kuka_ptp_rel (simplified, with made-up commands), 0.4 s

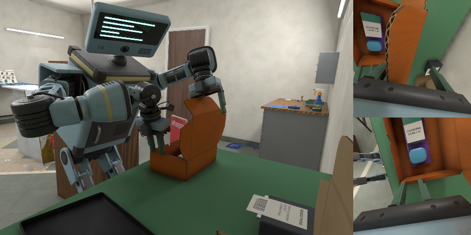R joints 105 42 -73 111 91 -87 -24, 471 -132 87, 0 27 -96, 100 2 1, 30. L joints 138 13 -98 80 -84 70 -24, 605 -9 219, 38 -21 -90, 92 1 38, 96. Torso joints 403. Base. Camera 962 -710 358, -57 80 -20, 81 59 4

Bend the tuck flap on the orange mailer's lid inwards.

R: PTP_REL {A1 0.01, A2 0.03, A3 0.01, A4 0.16, A5 -0.04, A6 0.01, A7 0.11}
R: GRIP(30.3)
L: PTP_REL {A1 -5.21, A2 -0.54, A3 -2.24, A4 -1.13, A5 -3.54, A6 -4.09, A7 0.06}
